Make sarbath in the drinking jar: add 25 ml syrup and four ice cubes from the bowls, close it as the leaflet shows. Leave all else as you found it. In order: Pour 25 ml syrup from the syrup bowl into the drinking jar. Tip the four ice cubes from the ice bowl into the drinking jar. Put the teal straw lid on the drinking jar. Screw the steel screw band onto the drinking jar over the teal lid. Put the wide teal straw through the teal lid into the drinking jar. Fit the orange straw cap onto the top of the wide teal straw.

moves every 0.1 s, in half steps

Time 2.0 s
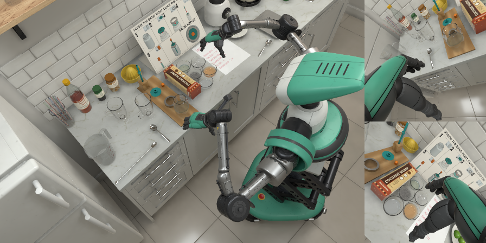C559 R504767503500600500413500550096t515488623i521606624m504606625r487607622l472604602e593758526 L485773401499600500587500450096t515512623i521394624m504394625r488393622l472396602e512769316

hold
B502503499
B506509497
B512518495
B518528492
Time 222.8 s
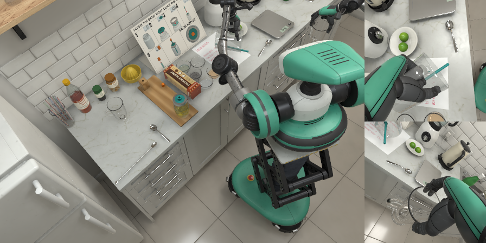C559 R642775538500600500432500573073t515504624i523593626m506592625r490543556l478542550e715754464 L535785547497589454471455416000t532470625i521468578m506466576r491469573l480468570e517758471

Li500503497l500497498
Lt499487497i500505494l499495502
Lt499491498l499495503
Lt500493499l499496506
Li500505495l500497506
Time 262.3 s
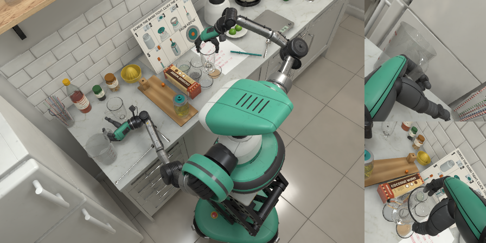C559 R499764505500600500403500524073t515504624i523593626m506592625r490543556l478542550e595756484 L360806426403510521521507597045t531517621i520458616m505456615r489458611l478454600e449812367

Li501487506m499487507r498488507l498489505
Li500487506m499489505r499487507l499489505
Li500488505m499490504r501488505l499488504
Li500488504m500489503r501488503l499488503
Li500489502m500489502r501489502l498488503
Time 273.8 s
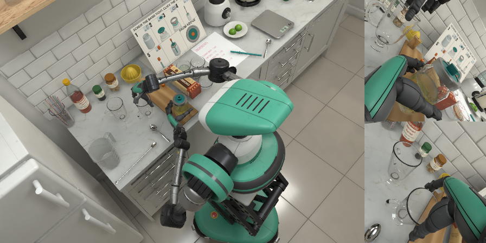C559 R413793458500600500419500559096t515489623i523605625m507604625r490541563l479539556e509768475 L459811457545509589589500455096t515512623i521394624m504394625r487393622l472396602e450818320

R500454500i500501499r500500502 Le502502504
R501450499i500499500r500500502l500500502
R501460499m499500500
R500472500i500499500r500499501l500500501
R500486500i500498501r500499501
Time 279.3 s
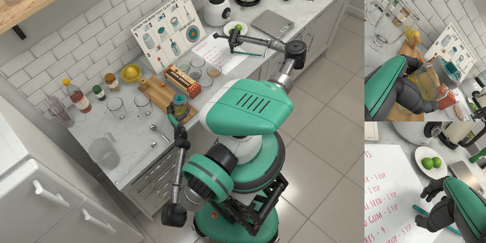C559 R535822559498600500526500597038t515520624i524573625m506573626r490540566l478539560e597759483 L459811457545509589589500455072t515495624i521409626m504408625r488407621l473409609e451819321

R500522500
R500514500
Ll500504501
R500500500
hold
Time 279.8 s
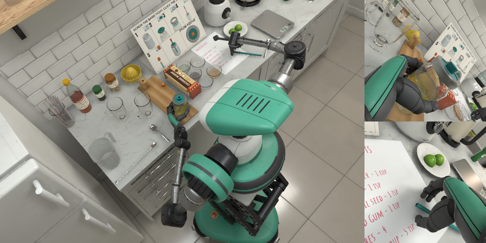C559 R535826559498600500526500597038t515520624i524573625m506573626r490540566l478539560e597760483 L459811457545509589589500455072t515495624i521409626m504408625r488407621l473409609e451819321

Ll500502501
R500500500
R500504500
R500506500 Ll500504501
R500508500499500499500
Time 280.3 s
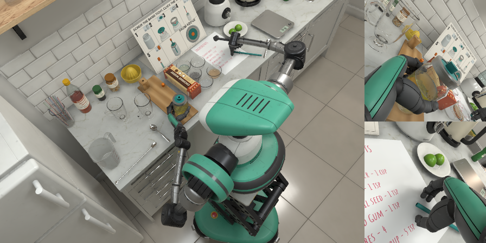C559 R535826559498600500526500597038t515520624i524573625m506573626r490540566l478539560e597760483 L459811457545509589589500455072t515495624i521409626m504408625r488407621l473409609e451819321

R500508500
R499508499
R499508499 Lr500507501l500502501
R500500500
Rm501500500
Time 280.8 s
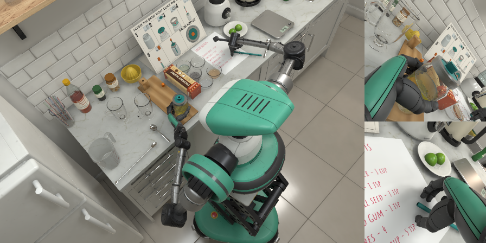C559 R535827559499600500526500597038t515520624i524573625m506573625r490540566l478539560e596761483 L459811457545509589589500455072t515495624i521409626m504408625r487407622l473409608e451819321

Lm500511499r500506500l501505501
hold
hold
Ll500501501
R499498499
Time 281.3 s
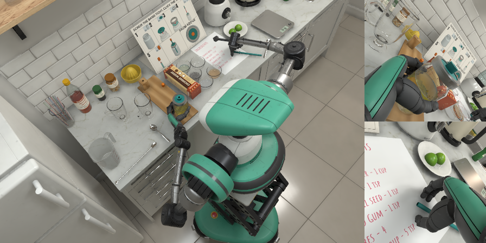C559 R535827559499600500526500597038t515520624i524573625m507573625r490540566l478539560e596761483 L459811457545509589589500455072t515495624i521409626m504408625r487407622l473409608e451819321

hold
R499496501 Li500518500l500503501
hold
R500498500
hold
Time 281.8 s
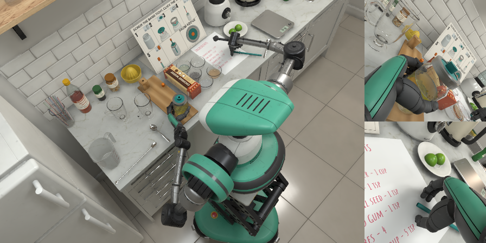C559 R535827559499600500526501597038t515520624i524573625m507573625r490540566l478539560e596760483 L459811457545509589589500455072t515495624i521409626m504408625r487407622l473409608e451819321

hold
Rt500502500i500498500m500498500
Rt500504500i500496500m500495500
Rt500504500i500496500
Rt500504500i500496500m500495500
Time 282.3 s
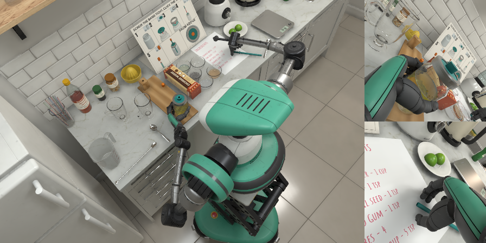C559 R535827559499600500526501597031t515523624i524570625m507569625r490540566l478539560e596760483 L459811457545509589589500455072t515495624i521409626m504408625r487407622l473409608e451819321

Rt500503500i500496500m500495500
Rt500503500i500496500m500495500
Rt500503500i500496500m500495500
Rt500504500i500496500m500495500
Rt500504500i500496500m500495500
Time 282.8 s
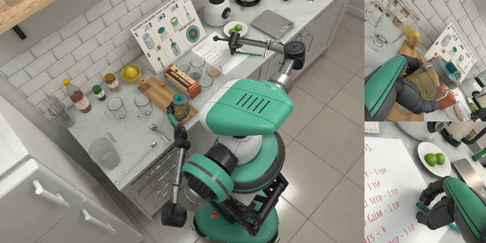C559 R535827559499600500526501597020t515528624i524564625m507562625r490540566l478539560e596760483 L459811457545509589589500455072t515495624i521409626m504408625r487407622l473409608e451819321

Rt500504500i500495500m500495500
Rt500504500i500495500m500495500
Rt499504500i500495500m500495500
Rt499504500i499495500m500495500
Rt500504500i499495500m500497500 Lr501507501l500504501
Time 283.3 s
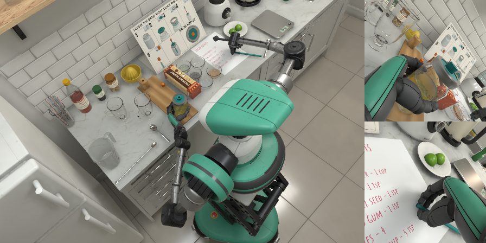C559 R535827559499600500526501597008t515533624i524557625m507555626r490540566l478539560e596760483 L459811457545509589589500455072t515495624i521409626m504408625r487407622l473409608e451819321

Rt500499500i500495500m499500500
Rt500502499i500499499m499498499
Rt501510497i499497498m499494497r500500498l501500499 Lr501506500l499502501
Rt502519494i498495497m499491496r500500497l501500497
Rt502522492i498492497m499490495
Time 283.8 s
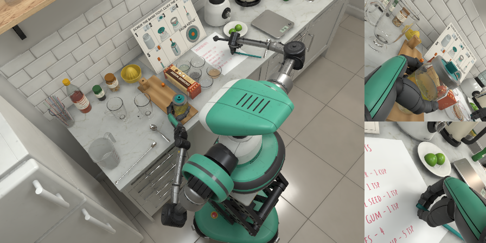C559 R535827559499600500526501597005t515534624i523555625m506554625r490540565l479539559e596760483 L459811457545509589589500455072t515495624i521409626m504408625r488407622l473409609e451819321

Rt502520493i498491497r500500497 Ll500505502
Rm500490495r500500497l501500497
hold
Rr500500497
Rt501519493r500501497l500500498
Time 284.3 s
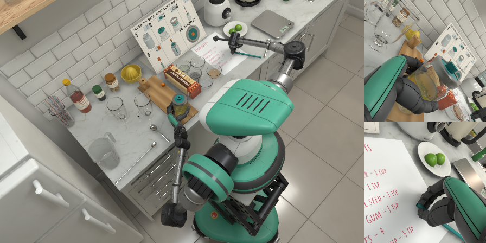C559 R535827559499600500526501597004t515535624i523555625m507554625r490540561l479540555e596760483 L459811457545509589589500455072t515495624i521409626m504408625r488407622l473409609e450819321

hold
Rr500501497l500500498
hold
hold
Rr500501499l500501499
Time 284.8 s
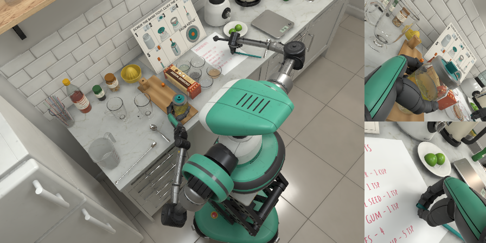C559 R535827559499600500526501597004t515535624i523555625m507554625r490541557l479540552e596760483 L459811457545509589589500455072t515495624i521409626m504408625r488407622l473409609e450819321

hold
hold
R497494500r499501499l500501499
R494488500
R490480499
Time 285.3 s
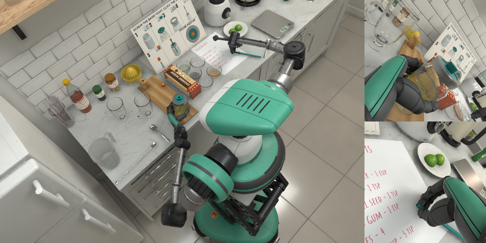C559 R535826559499600500526500597004t515535624i523555625m507554625r490542556l478541551e596760483 L459811457545509589589500455072t515495624i521409626m504408625r488407622l473409609e450819321

R487472499
R484462500
R482456500
R479452497
R474450493500498503500
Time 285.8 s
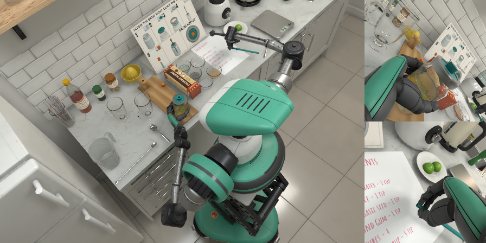C559 R530816559499600500526500597004t515535624i523555625m507554625r490542556l478541551e594761484 L459811457545509589589500455072t515495624i521409626m504408625r488407622l473409609e450819321

R471450482498494509500
R468448469495490514500
R466446454493486523500
R461444441492482527500 Lt501461494r500506501l501504501
R458444433491480532500
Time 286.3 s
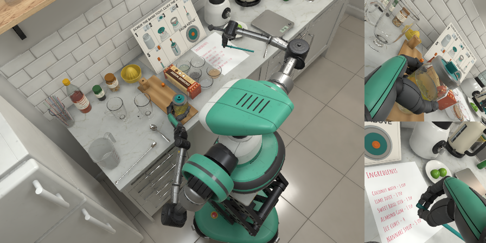C559 R522803551486599496517506598004t515535624i523555625m507554625r490542556l478541551e599756482 L459811457545509589589500455072t515495624i521409626m504408625r488407622l473409609e450819321

R455446428489480536500
R454446425489480536500
R454446425488478535500
R453446426488478535500
R455448428488478538500
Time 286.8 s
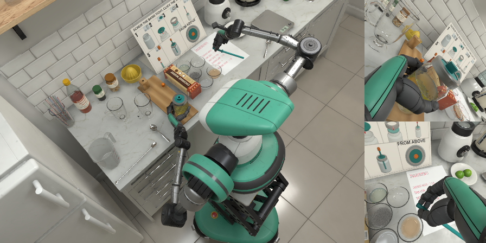C559 R508787529456588481493518598004t515535624i523555625m507554625r490542556l478541551e607747474 L459811457545509589589500455072t516495624i521409626m504408625r488407622l473409609e451819321

R453448426488478538500
R453448426489478536500t500519493r500501500e515498484
R450450426489478536500 Lr500505500
R450450426489478536500
R450452426489478536500
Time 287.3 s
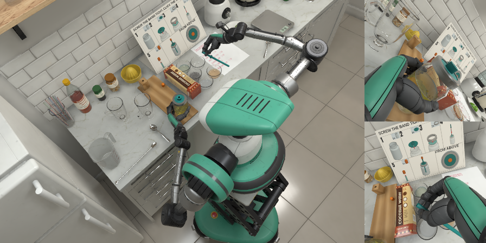C559 R494773509436568463467520592004t514535624i523555625m507554626r490543556l478541551e611746470 L459811457545509589589500455072t515495624i521409626m504408625r487407622l473409609e451819321

R450452426489478536500
R450452426489478536500
R449452425489478536500
R447454424489478536500
R447454424489478536500
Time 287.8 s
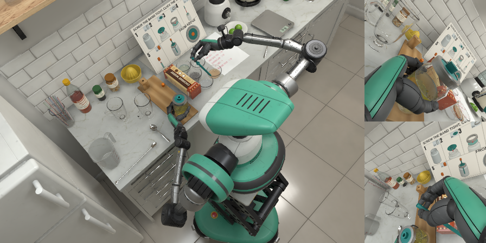C559 R480759488428541445444513582004t514535624i523555625m507554626r490543556l478541551e610749471 L459811457545509589589500455072t515495624i521409626m504408625r487407622l473409609e451819321

R447458424488478535500
R446460422488478535500
R444464424489478536500
R447472427491480535500
R454482435490484529500
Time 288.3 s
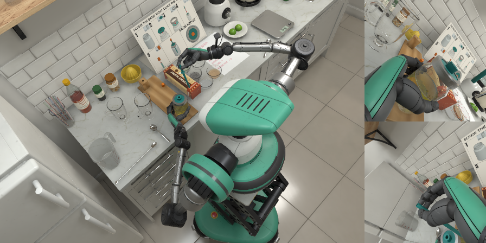C559 R466748468432513428427499568004t514535624i523555625m507554626r490543556l478541551e600755480 L459811457545509589589500455072t515495624i521409626m504408625r487407622l473409609e451819321

R463488446493486523500
R472496462495490517500
R483500477496494510500
R492500488
hold
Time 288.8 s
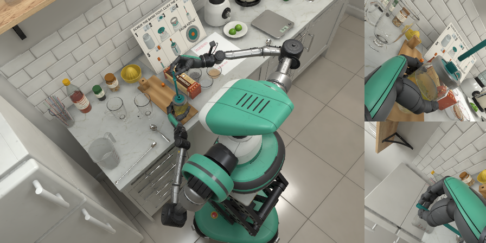C559 R460747458437501422422492563004t514535624i523555625m507554626r490543556l478541551e592760485 L459811457545509589589500455072t515495624i521409626m504408625r487407622l473409609e451819321

hold
R500500500
hold
R499504501
R499508504498500496500
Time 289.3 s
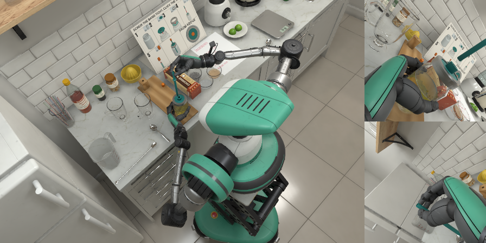C559 R460747458437501422422492563004t514535624i523555625m507554626r490543556l478541551e592760486 L459811457545509589589500455072t515495624i521409626m504408625r487407622l473409609e451819321

R499510504
R499508504498500496500
hold
Lr500506500l499504501
hold
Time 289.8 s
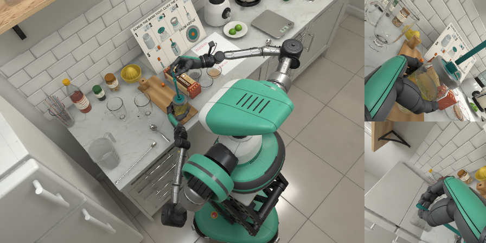C559 R459749459437501422422495563004t514535624i523555625m507554626r490543556l478541551e592759486 L459811457545509589589500455072t515495624i521409626m504408625r487407622l473409609e451819321

hold
R501500499 Ll500502501
R503500497
R503502497
R501504499 Li499518500l500506502
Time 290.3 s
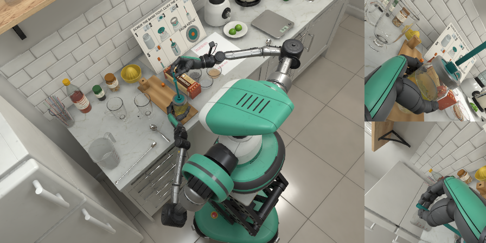C559 R460749459437502422422495563004t514535624i523555625m507554626r490543556l478541551e592759485 L459811457545509589589500455072t515495624i521409626m504408625r487407622l473409609e451819321

R500506500
R500508500
R500508500e501510499
R499508499i499492497m499489494e500512500
R499508499e500510500
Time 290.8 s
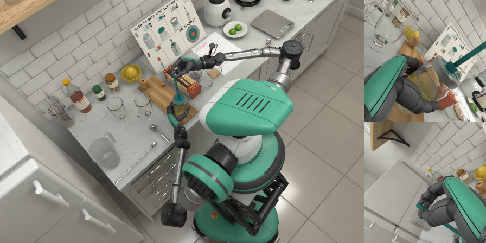C559 R460751459437502422422496563004t514535624i523555625m507554625r490543556l478541551e592761485 L459811457545509589589501455072t515495624i521409626m504408625r487407622l473410609e451819321

R500506500e500506500
Re503502500
R500502500
hold
hold
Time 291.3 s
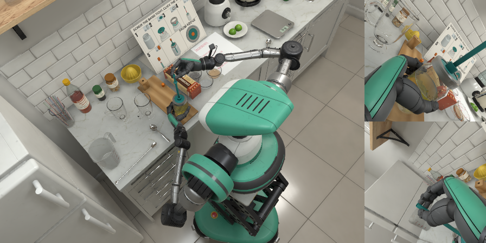C559 R460752459437501422422495563004t514535624i524555625m507554625r490543556l478541551e592762485 L459811457545509589589501455072t516495624i521409626m504408625r487407622l473410609e450819321

hold
R500506500
R500516500
R500528500499500499500 Lt500461494i500518500l500504501
R499540499e500528497
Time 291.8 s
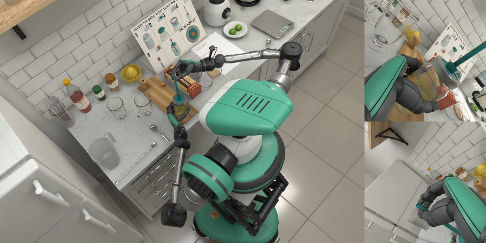C559 R460755459437501422422496563004t514535624i524555625m507554625r490543556l478541551e593763485 L459811457545509589589501455072t516495624i521409626m504408625r487407622l473410609e450819321

R499548499e500542494
R499554501t502519493e499548492
R499556501501500499500e498548490
R497556500e499548489
R499550499500500497500e499546486
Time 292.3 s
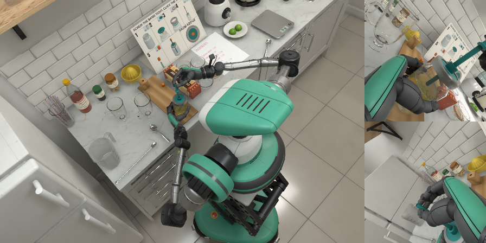C559 R459768459437502422422496563004t515535624i524555625m507554625r490543556l478541551e592775483 L459811457545509589589501455072t516496624i521409626m504408625r487407622l473410609e450819321

R499544499e499540486
R500534500e501528490
R500522500e500516494
R500510500e500506497
hold
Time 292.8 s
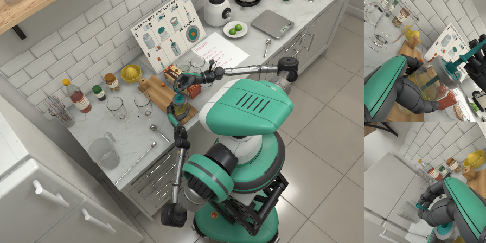C559 R459777459437502422422497563004t515535624i524555625m507554625r490543556l478541551e592782480 L459811457545509589589501455072t516496624i521409626m504408625r487407622l473410609e450819321

Lt499460493r501506501
hold
hold
R500502500
R500506500
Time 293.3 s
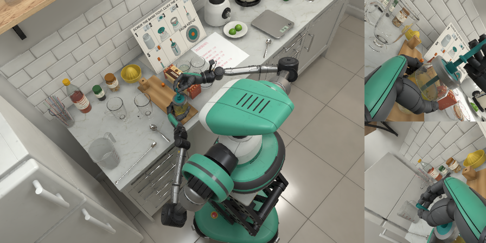C559 R459778459437502422422497563004t515535624i524555625m507554625r490543556l478541551e592782480 L459811457545509589589501455072t515496624i521409626m504408625r488407622l473410609e451818321

R499508499
R499508499
R500506500
R500506500
R500506500
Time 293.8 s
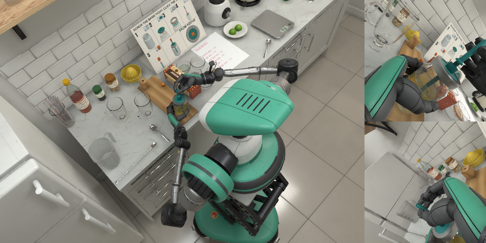C559 R459779459437502422422497563004t515535624i524555625m507553625r490543556l478541551e592784480 L459811457545509589589501455072t515496624i521409626m504408625r488407622l473410609e450818321

R500506500
R500506500
R500506500
R500506500499500501500 Lr500505500l500504501
R500506500
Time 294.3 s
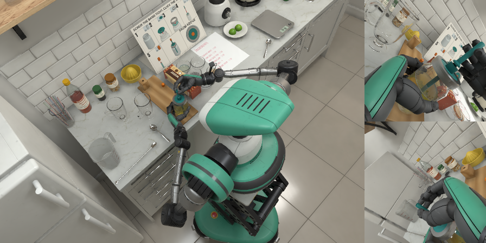C559 R459781459437502422422497563004t516535624i524555625m507553625r490543556l478541551e592786479 L459811457545509589589501455072t515496624i521409626m504408625r488407622l473410609e450818321

R500498500500500500500 L500500500500500500500
hold
hold
hold
hold
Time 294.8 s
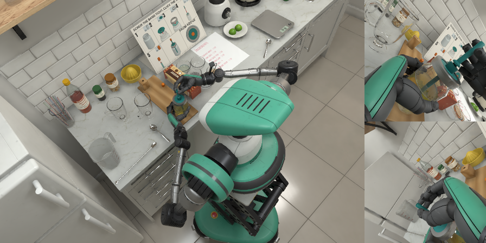C559 R459781459437502422422497563004t516535624i524555625m507553625r490543556l478541551e592786479 L459811457545510589589501455072t516496624i521409626m504408625r487407622l473410609e450818321

hold
Rt500510497i499496498m499494497
Rt500501500i500499500m500499500
Rt500499500i500501500m500501500
Rt500499500i500502500m500502500
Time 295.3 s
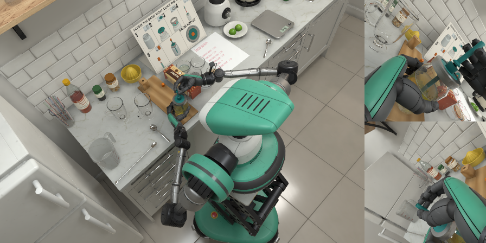C559 R459781459437502422422497563007t516533625i524556626m508554626r490543556l478541551e592786479 L459811457545510589589501455072t516496624i521409626m504408625r487407622l473410609e450818321

Rt500499500i500502500m500502500
Rt500498500i500503500m500503500
Rt500492500i500509500m500511500r500498502l501499502
Rt500488500i500514500m499515500r500499504l501498505
Rt500485500i500517500m499518500r500497505l500499504
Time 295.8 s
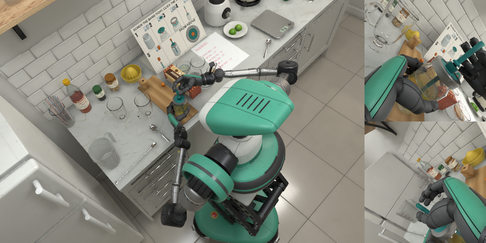C559 R459781459437502422422497563024t515526625i524564625m507565626r490541558l478540553e592786479 L459811457545510589589501455072t516496624i521409626m504408625r487407622l473410609e450818321

Rt500491500r500499506
Rl500500502
Rr500500504
hold
Rr500500502l500500502
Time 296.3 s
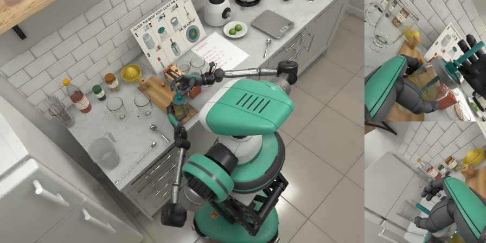C559 R459781459437502422422497563045t515517625i524576625m507577626r490540565l478540557e592786479 L459811457545510589589501455072t516496624i521409626m504408625r487407622l473410609e450818321

hold
hold
Rl501500501
R501496501
R502492507501498499500
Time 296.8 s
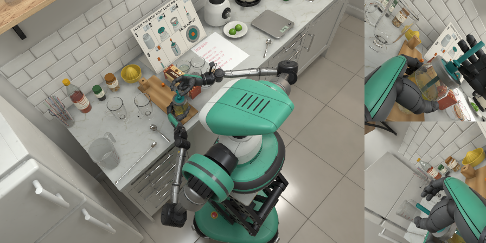C559 R459781459437502422422497563045t515517625i524576625m507577626r490540566l479540559e592786479 L459811457545510589589501455072t516496624i521409626m504408625r487407622l473410609e450818321

R502488515504498498500l500499501
R500490524511496497500
R494498534522492493500
R483510544535488488500
R472524550544484486500 Lt498460493i500517500r501505500
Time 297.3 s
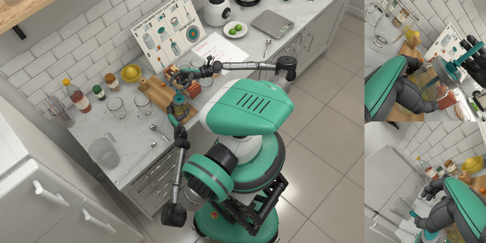C559 R458781466443518420418492557045t515517625i524576625m507577626r490540566l478539560e589781482 L459811457545510589589501455072t516496624i521409626m504408625r487407622l473410609e450818321

R465534552549482484500
R461540551551482481500
R459542549554482481500
R459542549554482481500
R459542549553482483500
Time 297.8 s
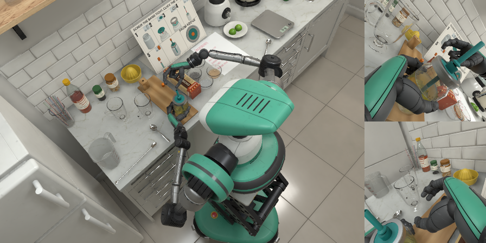C559 R449793480463561430408484535045t515517625i524576625m507577626r490540566l478539560e570783488 L459811457545510589589501455072t515496624i521409626m504408625r488407622l473410609e450818321

R460542548554482484500
R460542545554482484500
R460542545554482481500
R460544545554482481500
R459546544554482484500e431476500
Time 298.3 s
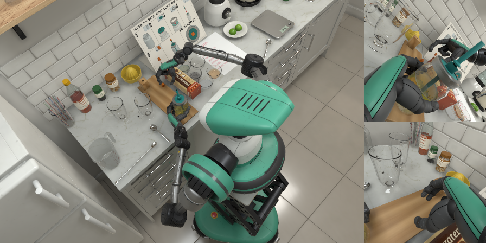C559 R439806494486592463401489511045t515517625i524576625m507577626r490540566l478539560e550781490 L459811457545510589589501455072t515496624i521409626m504408625r488407622l473410609e450818321

R461544541550482486500
R467536537544484486500
R475530528536488489500
R481520518525492493500
R491512510515496498500
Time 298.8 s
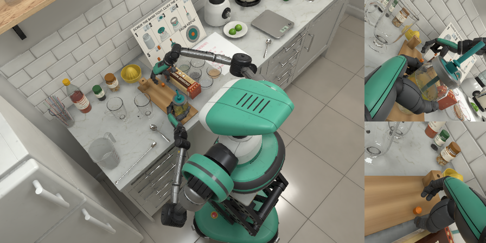C559 R432816504500600497400500495045t515517625i524576625m507577626r490540566l478539560e536777488 L459811457545510589589501455072t515496624i521409626m504408625r488407622l473410609e451818321

hold
R500502500
R500500500500500500500
hold
hold
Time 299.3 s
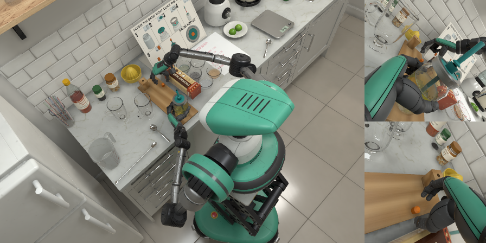C559 R431816504500600500400500494045t515517625i524576625m507577626r490540566l478539560e536777488 L459811457545510589589501455072t515496624i521409626m504408625r488407622l473410609e450818321

R501506499t500506500i500495500m500494500
R504514501t500511500i500489500m500489500
R504526501t500512500i500488500m500487500
R503532503t500512500i500488500m500487500
R501528501t500511500i500489500m500494500
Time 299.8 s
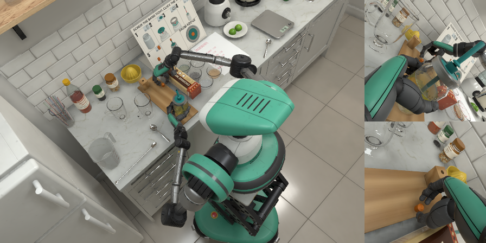C559 R432821504500600500400500494020t516529625i524564625m507564626r490540566l478539560e537779488 L459811457545510589589501455072t515496624i521409626m504408625r488407622l473410609e450818321

R500520500t499504500i500495500m500494500
R500510500t500500499m500498499
Rt501506498i499497499m499495498r500500499l501500499 Lr500505500l501505501
Rt502513496i498495498m499494497r500500497l501500497
Rt501513496
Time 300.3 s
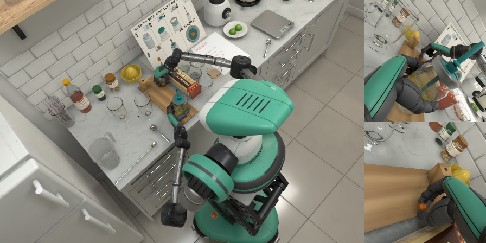C559 R432824505500600500400500494011t515533624i524559626m506559625r490540565l479539559e537780487 L459811457545510589589501455072t515496624i521409626m504408625r487407622l473410609e450818321

R500500500t501513496i499494498r500500497
Rr500500497l501501497
Rt501511497m500494498
Rr500500497
Rr500501497l500500498
